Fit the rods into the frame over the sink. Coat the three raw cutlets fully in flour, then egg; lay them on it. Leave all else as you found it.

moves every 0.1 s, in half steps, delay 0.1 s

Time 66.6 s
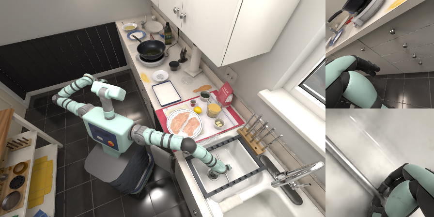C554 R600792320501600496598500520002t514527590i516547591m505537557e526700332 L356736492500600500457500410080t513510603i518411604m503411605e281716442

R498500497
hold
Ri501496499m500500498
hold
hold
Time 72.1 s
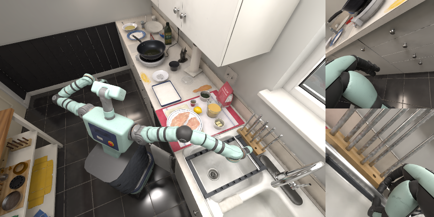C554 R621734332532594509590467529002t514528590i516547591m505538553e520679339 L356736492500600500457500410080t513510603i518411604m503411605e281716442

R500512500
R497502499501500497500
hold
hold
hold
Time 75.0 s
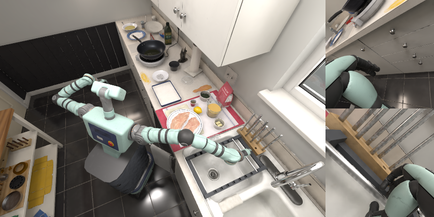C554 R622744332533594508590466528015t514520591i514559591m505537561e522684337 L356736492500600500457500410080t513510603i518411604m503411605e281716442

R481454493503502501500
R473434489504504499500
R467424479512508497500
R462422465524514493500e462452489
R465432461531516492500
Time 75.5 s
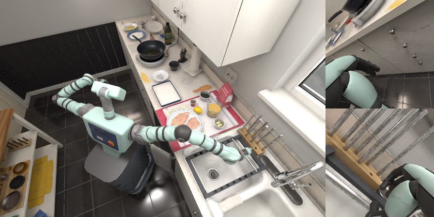C554 R617731329535593511590463523015t514520590i514559591m505536562e517674339 L356736492500600500457500410080t513510603i518411604m503411605e281716442

R472448465526512492500
R483468478517508496500
R492486491
hold
hold
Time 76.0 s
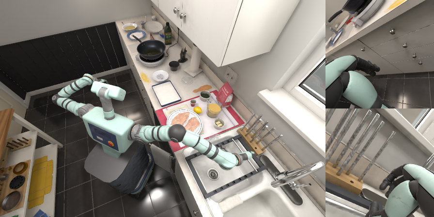C554 R611719323541587525590456506015t514520590i514559591m505536562e511668335 L355736492500600500457500410080t513510603i518411604m503411605e281716442

hold
R499498498502502499500
R498498504509504499500
R497498509522508500500e502500506
R496500512539514501500e506500513
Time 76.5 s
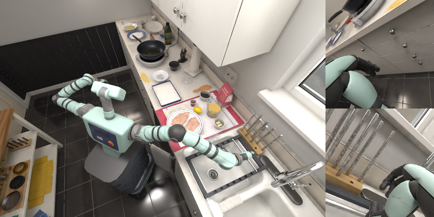C554 R611719323542587527589456504015t514520590i514559591m505536562e510667335 L356736492500600500457500410080t513510603i518411604m503411605e281716442

R497500514550520500500e507500514
R497498509561526498500e507500514
R495494496568532494500e507502517
R492492481573538490500e508502519
R491490465573542488500e508502519
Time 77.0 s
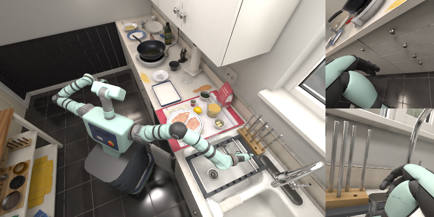C554 R611719327553564556585462463015t514520590i514559591m505536562e512667339 L356736492500600500457500410080t513510603i518411604m503411605e281716442

R486490449567546485500e509502518
R479492435560548482500e508504519
R473494429553546479500e508506516
R468494433542542480500e507504514
R469494442531534482500e505502511
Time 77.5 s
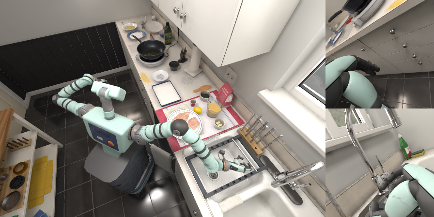C554 R607716312583517552554489417015t514520590i514559591m505536562e514668344 L356737492500600500457500410080t513510603i518411604m503411605e281716442

R474496457520526487500e504504507
R485496474512516492500e502502506
R493496490
hold
hold
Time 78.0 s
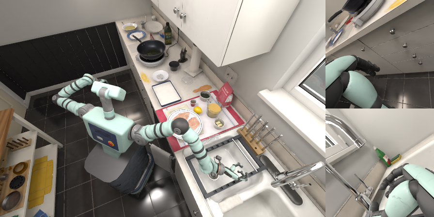C554 R602715302593500536536500407015t514520590i514559591m505536562e515669346 L356737492500600500457500410080t513510603i518411604m503411605e281716442

hold
B508501500
B522504501
B537506502
B547507502
B552508502
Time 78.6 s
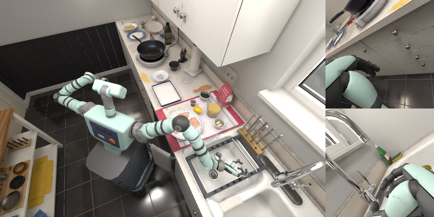C554 R605715310593500536536501407015t514520590i514559591m505536562e517669355 L357736499500600501457501410080t513510603i518411604m503411605e283716450

B552509502
B548508502
B538506502
B524504501
hold
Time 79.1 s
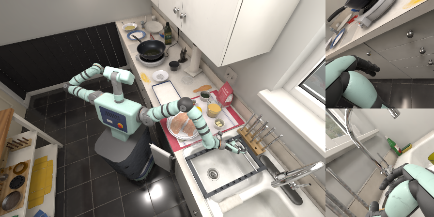C554 R613715340593500537537500407015t514520590i514559591m505536562e525669382 L364737527500600500458500409080t513510603i518411604m503411605e290717475

hold
hold
hold
hold
hold
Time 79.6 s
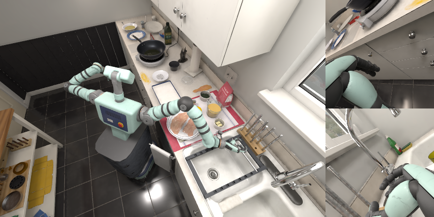C554 R613715340593500537537500407015t514520590i514559591m505536562e526669384 L365736527500600500458500409080t513510603i518411604m503411605e291716477

hold
hold
hold
hold
Ri500500501
